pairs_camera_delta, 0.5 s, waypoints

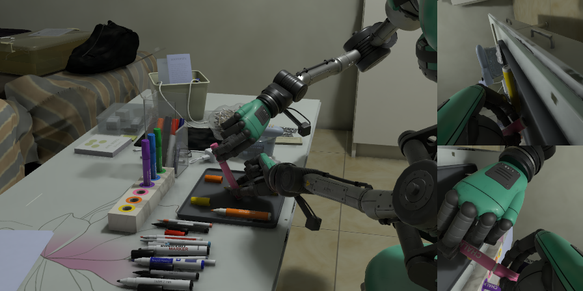R 4 12 1261, -81 52 25, -8 33 -94, 12, tips 14 34 124, 23 61 125, 6 61 125, -10 43 56, -22 42 51. L 45 97 1279, -82 30 49, -37 38 -85, 13, tips 14 -33 124, 24 -61 125, 6 -61 125, -10 -43 56, -22 -42 51. Base. Camera 1016, 0 -94 -35

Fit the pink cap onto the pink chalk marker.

R: position x=+3 y=+2 z=+0 rotation rx=+0.5 ry=-0.3 rz=+2.3 grip=-12 thumb thumb_x=+1 thumb_y=+15 thumb_z=-5 index index_x=-1 index_y=-7 index_z=-2 middle middle_x=+0 middle_y=-8 middle_z=-3 ring ring_x=+0 ring_y=-1 ring_z=+0 little little_x=+0 little_y=+0 little_z=+0 | L: position x=+7 y=+8 z=-58 rotation rx=-4.9 ry=+2.4 rz=-6.4 grip=+10 thumb thumb_x=+0 thumb_y=+6 thumb_z=+0 index index_x=+0 index_y=-5 index_z=+0 middle middle_x=+0 middle_y=-6 middle_z=+0 ring ring_x=+0 ring_y=+0 ring_z=+1 little little_x=+0 little_y=+1 little_z=+2 | base forward=+0 left=+0 turn_left=+0.0
